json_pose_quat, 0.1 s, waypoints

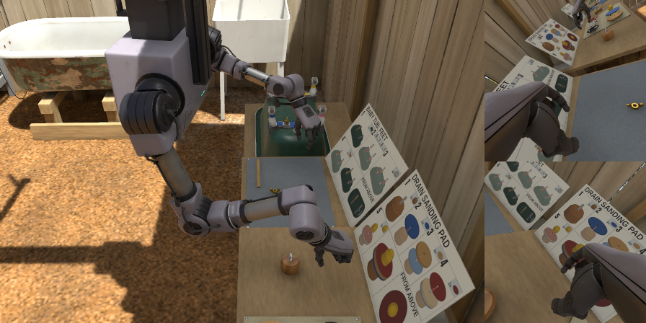R 499 -191 168, 0 0 -100, 84 54 0, 30, tips 15 15 124, 23 77 125, 5 43 74, -11 40 66, -27 38 59. L 369 368 168, 1 0 -100, -73 68 -1, 31, tips 15 -15 124, 23 -77 125, 5 -43 74, -11 -40 66, -27 -38 59. Base. Camera 450 -1011 1111, -19 78 -60, 98 21 -3
{"right": {"position": [0.499, -0.191, 0.168], "rotation": [0.000, -0.477, -0.879, 0.001], "gripper": 0.030, "thumb": [0.015, 0.015, 0.124], "index": [0.023, 0.077, 0.125], "middle": [0.005, 0.043, 0.074], "ring": [-0.011, 0.040, 0.066], "little": [-0.027, 0.038, 0.059]}, "left": {"position": [0.369, 0.368, 0.168], "rotation": [0.004, -0.401, 0.916, -0.002], "gripper": 0.031, "thumb": [0.015, -0.015, 0.124], "index": [0.023, -0.077, 0.125], "middle": [0.005, -0.043, 0.074], "ring": [-0.011, -0.040, 0.066], "little": [-0.027, -0.038, 0.059]}, "base": [0.000, 0.000, 0.000]}

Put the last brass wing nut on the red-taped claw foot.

{"right": {"position": [0.499, -0.192, 0.168], "rotation": [0.001, -0.477, -0.879, 0.000], "index": [0.024, 0.077, 0.125], "ring": [-0.012, 0.041, 0.065], "little": [-0.027, 0.038, 0.060]}, "left": {"position": [0.327, 0.302, 0.168], "rotation": [0.000, -0.243, 0.970, -0.003], "middle": [0.005, -0.043, 0.073]}, "base": [0.000, 0.000, -0.001]}
